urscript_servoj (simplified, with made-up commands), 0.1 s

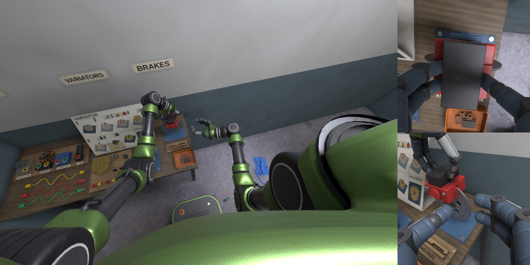R joints 13 -4 94 78 -90 11, 560 -122 226, 78 55 -28, 58 -82 0, 25, tips 0 -22 145, 12 21 147, -12 21 146. L joints -14 30 71 35 -82 103, 667 18 202, 16 3 -99, 2 -100 -3, 37, tips 0 25 144, 12 -29 146, -12 -29 146. Torso joints 812. Base. Camera 100 -18 951, 48 -13 -87, -26 -97 0
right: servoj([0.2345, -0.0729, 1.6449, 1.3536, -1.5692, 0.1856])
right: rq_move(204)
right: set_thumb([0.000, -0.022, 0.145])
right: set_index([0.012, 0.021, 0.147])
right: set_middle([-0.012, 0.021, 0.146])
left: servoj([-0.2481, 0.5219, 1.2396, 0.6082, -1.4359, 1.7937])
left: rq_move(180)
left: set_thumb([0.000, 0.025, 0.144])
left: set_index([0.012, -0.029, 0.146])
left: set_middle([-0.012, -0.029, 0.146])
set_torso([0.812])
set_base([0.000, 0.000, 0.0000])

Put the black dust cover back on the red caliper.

right: servoj([0.2351, -0.0733, 1.6434, 1.3539, -1.5692, 0.1831])
right: rq_move(205)
right: set_thumb([0.000, -0.023, 0.145])
right: set_index([0.012, 0.021, 0.146])
left: servoj([-0.2489, 0.5216, 1.2513, 0.6103, -1.4413, 1.7985])
left: rq_move(204)
set_base([0.000, 0.000, 0.0004])
